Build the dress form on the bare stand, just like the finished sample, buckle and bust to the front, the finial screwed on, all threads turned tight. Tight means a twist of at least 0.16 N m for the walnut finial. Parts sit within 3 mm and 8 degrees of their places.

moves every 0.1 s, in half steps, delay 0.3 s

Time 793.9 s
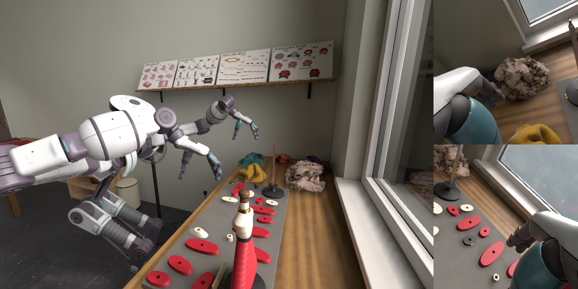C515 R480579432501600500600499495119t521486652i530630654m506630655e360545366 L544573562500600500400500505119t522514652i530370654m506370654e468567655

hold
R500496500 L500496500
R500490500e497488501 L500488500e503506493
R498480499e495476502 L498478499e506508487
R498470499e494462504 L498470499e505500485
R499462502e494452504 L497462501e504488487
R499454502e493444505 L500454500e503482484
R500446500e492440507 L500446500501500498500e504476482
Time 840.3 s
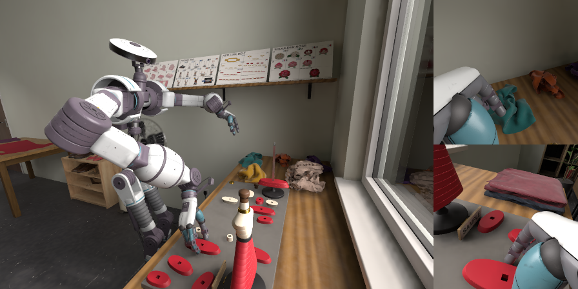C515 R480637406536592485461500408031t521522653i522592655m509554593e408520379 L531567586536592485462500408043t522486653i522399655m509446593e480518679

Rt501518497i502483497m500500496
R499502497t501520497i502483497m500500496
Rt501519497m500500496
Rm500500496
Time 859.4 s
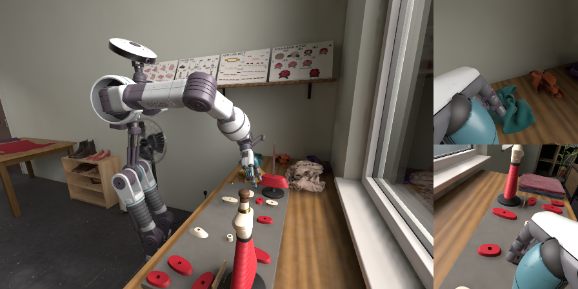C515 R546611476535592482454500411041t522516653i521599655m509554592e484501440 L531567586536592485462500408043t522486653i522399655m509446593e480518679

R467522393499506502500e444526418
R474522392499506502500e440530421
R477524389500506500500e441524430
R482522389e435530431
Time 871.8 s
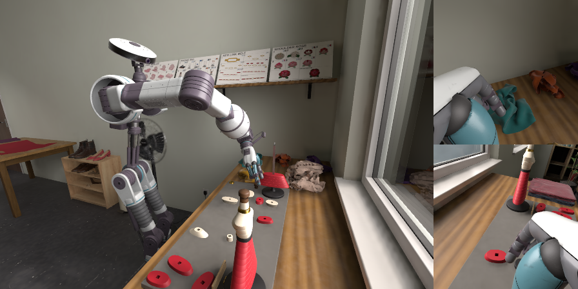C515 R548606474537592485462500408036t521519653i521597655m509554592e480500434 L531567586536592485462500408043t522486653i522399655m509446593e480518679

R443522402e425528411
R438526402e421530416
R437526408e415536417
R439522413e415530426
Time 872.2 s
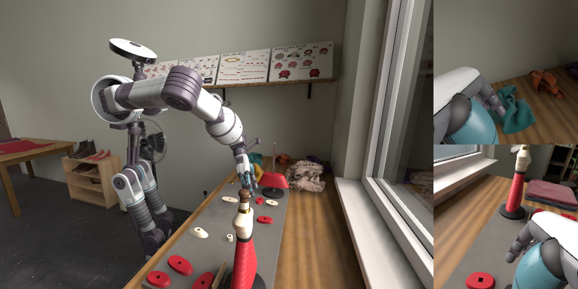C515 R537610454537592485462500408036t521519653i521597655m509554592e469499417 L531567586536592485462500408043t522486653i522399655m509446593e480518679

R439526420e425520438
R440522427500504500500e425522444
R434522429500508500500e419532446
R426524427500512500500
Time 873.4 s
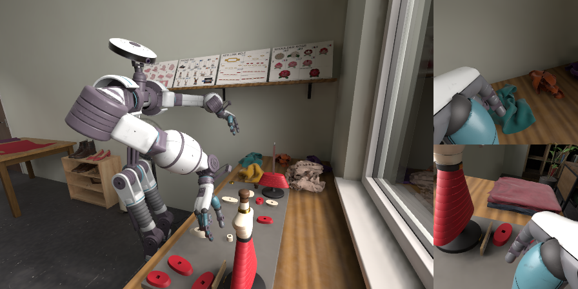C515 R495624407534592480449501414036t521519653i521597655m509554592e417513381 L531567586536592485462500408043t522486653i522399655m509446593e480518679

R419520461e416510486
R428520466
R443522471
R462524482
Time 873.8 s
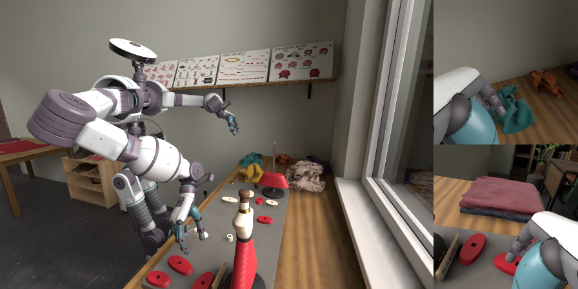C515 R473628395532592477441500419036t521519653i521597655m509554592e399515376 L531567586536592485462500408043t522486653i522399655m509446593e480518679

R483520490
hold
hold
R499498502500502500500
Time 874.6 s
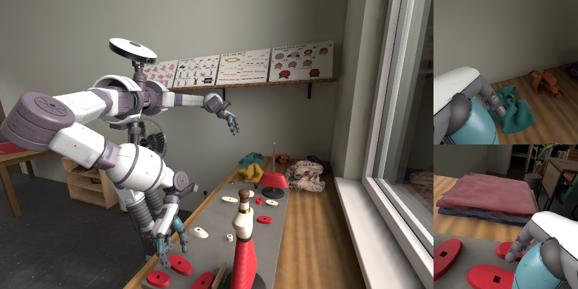C515 R460633388531592477441500419036t521519653i521597655m509554592e387516375 L531567586536592485462500408043t522486653i522399655m509446593e480518679

R502524501t500505500i501494500
R502522501t500504500i501494500
R500514500t500504500i501494500
Rt500504500i500499500
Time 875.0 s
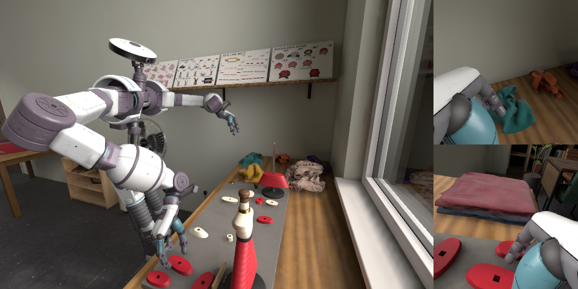C515 R460635388531592477440500420032t522522653i521594655m509554592e388517375 L531567586536592485462500408043t522486653i522399655m509446593e480518679

R498504499t499502499i500497499
R499502497t499509498i501490498m500500498
Rt499515497i502484497m500499496
Rt500518496i502483496
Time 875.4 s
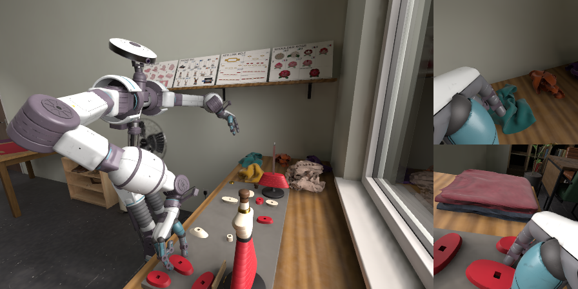C515 R461637389532592477441500420026t522525654i522589655m509554592e389517375 L531567586536592485462500408043t522486653i522399655m509446593e480518679

Rt500519496m500500496
Rt501519496m500500496
Rm500500496
Rm500500496
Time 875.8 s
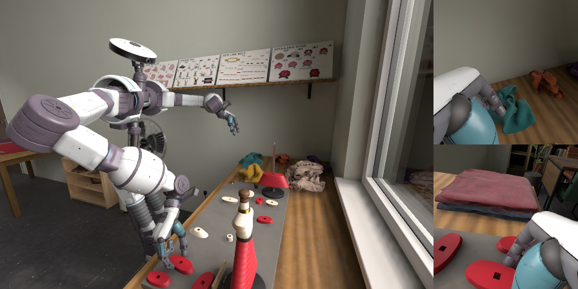C515 R461638389532592477440501420024t522525653i522586654m509553589e389517375 L531567586536592485462500408043t522486653i522399655m509446593e480518679

hold
R500496500m500500496
R500486500
R505478504
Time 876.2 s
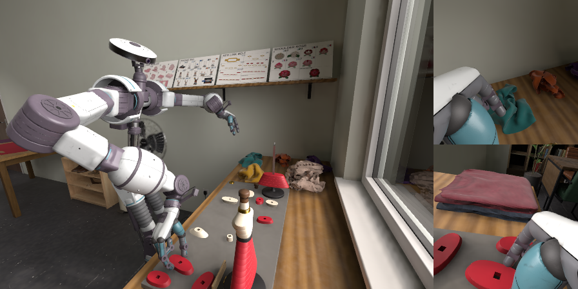C515 R461638388532592477440500420023t522526653i522586654m509553585e389517375 L531567586536592485462500408043t522486653i522399655m509446593e480518679

R508476511i502483496m500502498
R520476523
R535476539
R551472555e565498509
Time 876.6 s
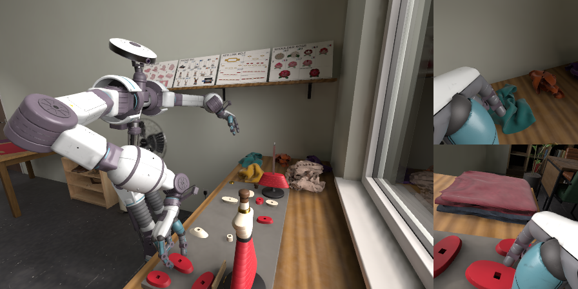C515 R461635389531592477440500420023t522526653i522586654m509554580e388517375 L531567586536592485462500408043t522486653i522399655m509446593e480518679

R561468567e580500514
R571462574
R574460577
R574460577
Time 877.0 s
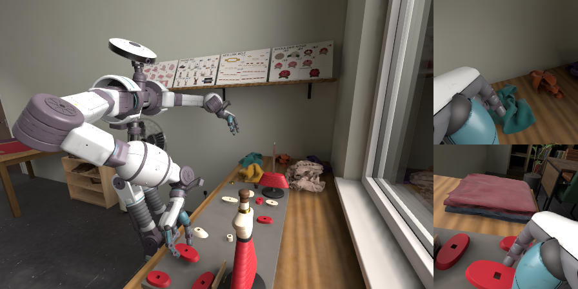C515 R467630396532592477440500420024t522526653i522586654m509556579e395517376 L531567586536592485462500408043t522486653i522399655m509446593e480518679

R575460576
R578460573e595494534
R579458571
R581454567
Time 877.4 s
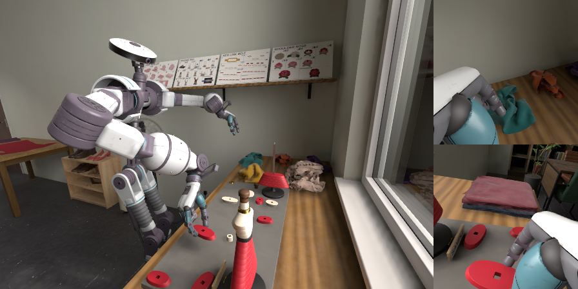C515 R479623409531592477440500420024t522526653i522586654m509556579e412517380 L531567586536592485462500408043t522486653i522399655m509446593e480518679

R580452565500498500500
R580452565500494500500
R579452562500492500500e574478544
R582450561500490500500e578454550
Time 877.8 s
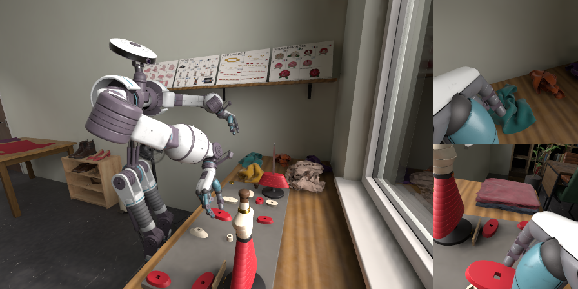C515 R497613426531592477440500420024t521526653i522586654m509556579e431516387 L531567586536592485462500408043t522486653i522399655m509446593e481518679

R583444557500490500500e573448552
R582444557500490500500e569442555
R581442554500490500500e565440555
R581438554501490498500e558448554
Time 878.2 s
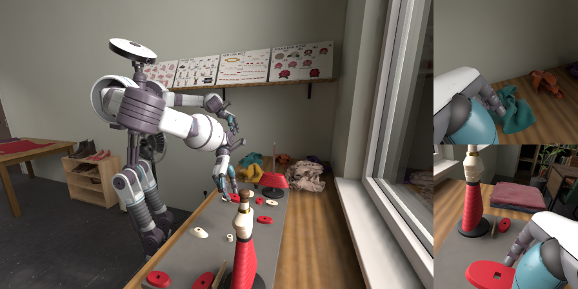C515 R514603439532592478444500417024t521526653i522586654m509556579e446511396 L531567586536592485462500408043t522486653i522399655m509446593e480518679

R579438553501490498500e551456551
R576438554501490498500e551442560
R576436554500490500500e548440563
R576432559500490500500e544452561
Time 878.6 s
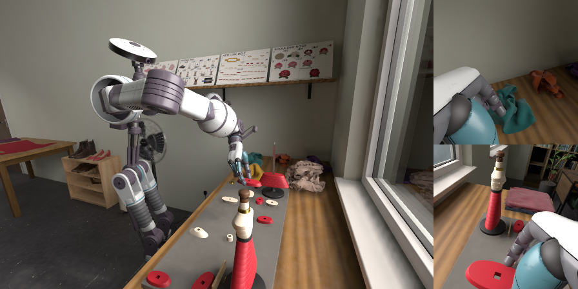C515 R531591450534592480450500413024t521526653i522586654m509556579e460500407 L531567586536592485462500408043t522486653i522399655m509446593e480518679

R572438563500490500500e540470559
R567442568500492500500e541470564
R566438571499494497500e541446577
R560446578501494498500e542450584
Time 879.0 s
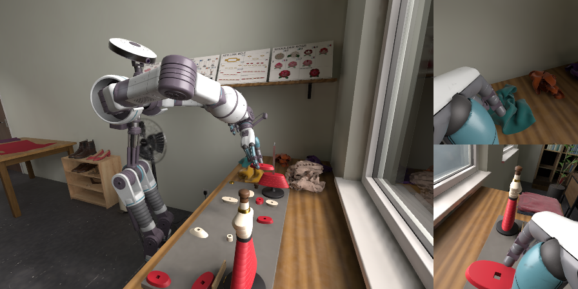C515 R546578461535592483456500410024t521526653i522586654m509556579e469489419 L531567586536592485462500408043t522486653i522399655m509446593e480518679

R557452585e542468584
R554454590e540480588
R547466596e539470603
R538476593e534474600
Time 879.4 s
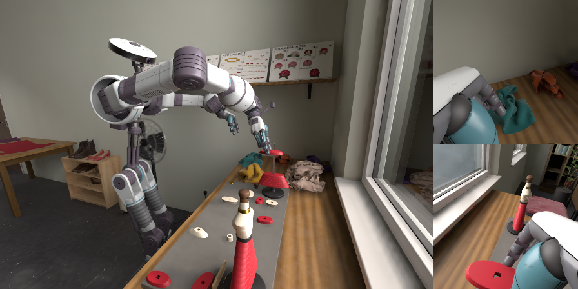C515 R560567476535592485460500408024t521526653i522586654m509556579e478481435 L531567586536592485462500408043t522486653i522399655m509446593e480518679

R526486585e527488584
R512500568
R504506546
R503504526
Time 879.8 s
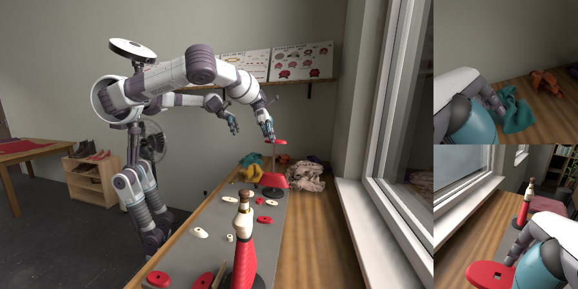C515 R570559495536592485461500408024t521526653i522586654m509556579e486475454 L531567586536592485462500408043t522486653i522399655m509446593e480518679

hold
hold
hold
hold
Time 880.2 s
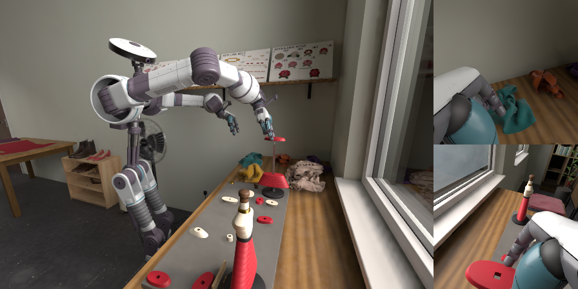C515 R571559506536592485461500408024t521526653i522586654m509556579e489477463 L531567586536592485462500408043t522486653i522399655m509446593e480518679

R500504500500502500500
R500510500
R500514500
R500516500
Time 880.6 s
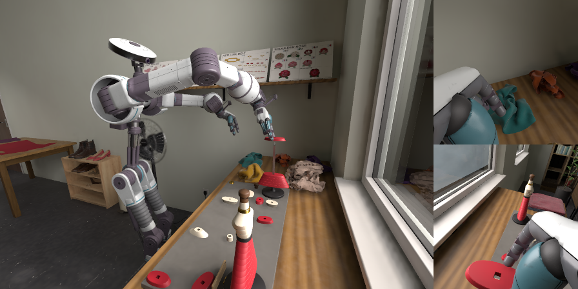C515 R572559506536592485461500408024t521526653i522586654m509556579e489477463 L531567586536592485462500408043t522486653i522399655m509446593e480518679

R500518500
R497522501
R498524499
R500526500
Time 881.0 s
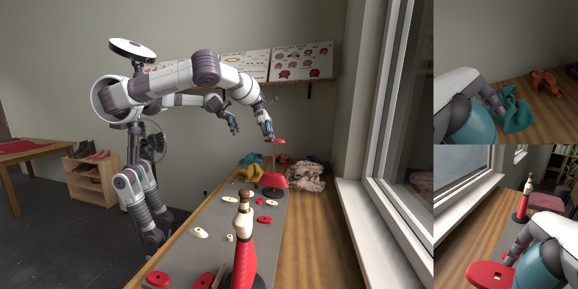C515 R572562506536592485460500408024t521526653i522586654m509556579e489478464 L531567586536592485462500408043t522486653i522399655m509446593e480518679

R500530500
R500536500
R500546500
R500556500
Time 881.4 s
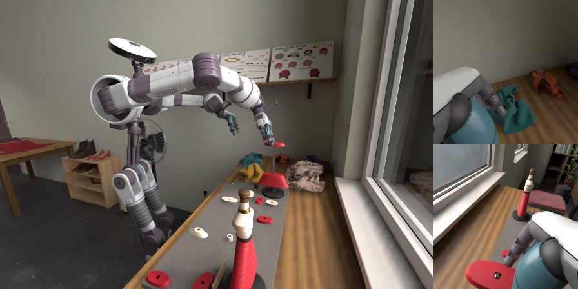C515 R571567506536592485460500408024t521526653i522586654m509556579e490481464 L531567586536592485462500408043t522486653i522399655m509446593e480518679

R500568500
R500578500
R500584500
R499586502
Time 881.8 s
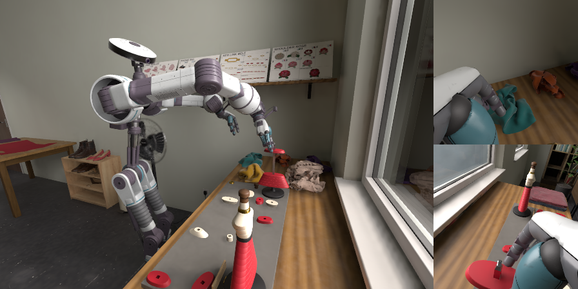C515 R571577506536592485460500408024t521526653i522586654m509556579e491486465 L531567586536592485462500408043t522486653i522399655m509446593e480518679

R499580502
R497572501
R498560499
R500550500
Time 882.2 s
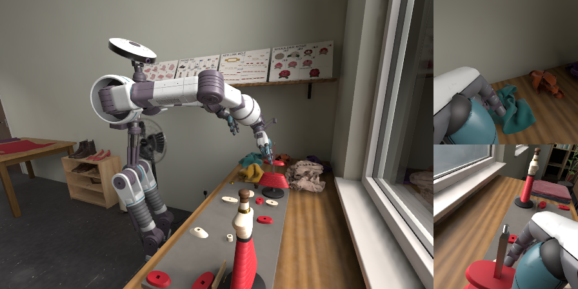C515 R572594506536592485460500408024t521527653i522586654m509556579e493496467 L531567586536592485462500408043t522486653i522399655m509446593e480518679

R499536502t502518497
R499526502
R500512500
hold
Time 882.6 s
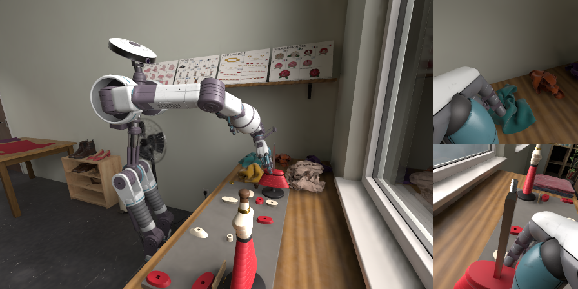C515 R572606506536592485460500408024t522527653i522586654m509556579e494505469 L531567586536592485462500408043t522486653i522399655m509446593e480518679

hold
R500506500
Rt501513498i502487498
R500504500t500504499i500496499
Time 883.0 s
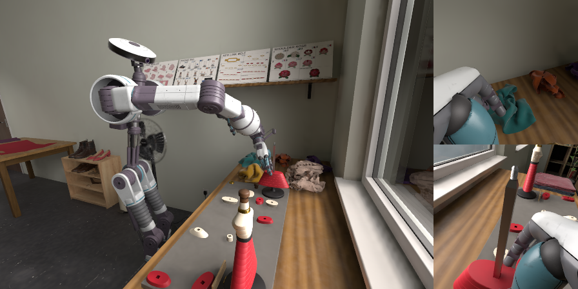C515 R571608506536592485460501408024t523527653i522586654m509556579e494507470 L531567586536592485462500408043t522486653i522399655m509446593e480518679

Rt500499500i500501500
R500502500
R500498500t500499500
R498484499i500501500
R494474499t500497500i500502500
R487468496t499493500i499508500m500499504
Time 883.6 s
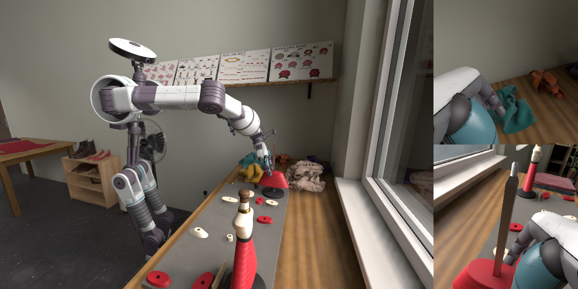C515 R571609506536592485460500408027t523525653i522589655m509556579e494507470 L531567586536592485462500408043t522486653i522399655m509446593e480518679

R475470488t499491500i499510500m500498508
R461478466t499490500i499511500m500498509e488466455
R448484442t500490500i500511500m500500508
R436494421t500490500i500511500m499501506
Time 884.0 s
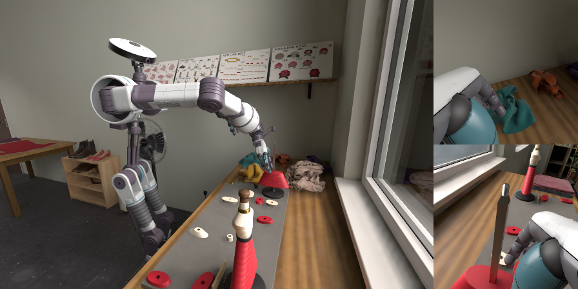C515 R569603506536592485460500408034t522520653i522594655m509555581e494504468 L531567586536592485462500408043t522486653i522399655m509446593e480518679

R431500407499502502500t500489500i500511500
R432508401t499489500i500511500
R436514401t499489500i500511500m500500501
R439518400499504502500t500490500i500510500
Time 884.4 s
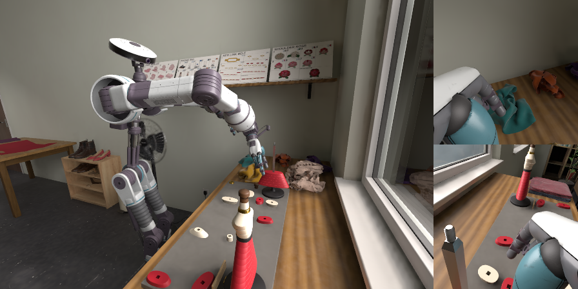C515 R558601493537592485460501408053t522507653i521608655m508554591e490497455 L531567586536592485462500408043t522486653i522399655m509446593e480518679

R444520400499506502500
R445524396499506502500e455496423
R447526397502506501500e450502423
R447526397500508500500e438528413
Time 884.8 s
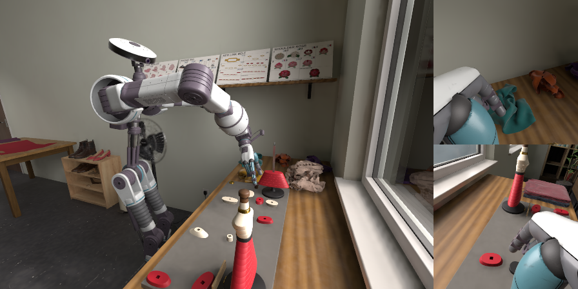C515 R545603473536592484459500409075t521493653i521623655m508554593e481494436 L531567586536592485462500408043t522486653i522399655m509446593e480518679

R450524396500508500500e434534415
R448530395499508502500e435528422
R449530398500508500500e428538424
R450526401500508500500e423536425
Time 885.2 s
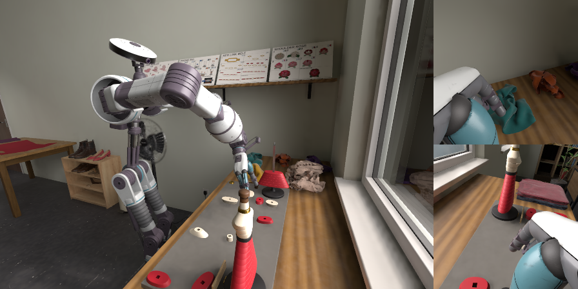C515 R535608452535592483455500411077t521492653i521624655m508554593e470496419 L532567586536592485462500408043t522486653i522399655m509446593e480518679

R446526399498508499500e423526434
R444530400500508500500e417534436
R441526401500508500500e412532438
R438524402500508500500e414524443
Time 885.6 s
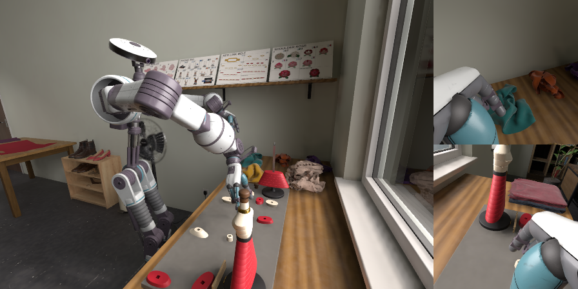C515 R524614431534592481450500413077t521492653i521624655m508554593e455503403 L532567586536592485462500408043t522486653i522399655m509446593e480518679

R437524405498508499500e408526447
R434524406498508499500e406526451
R432522406498506499500e408514456
R431522407500506500500
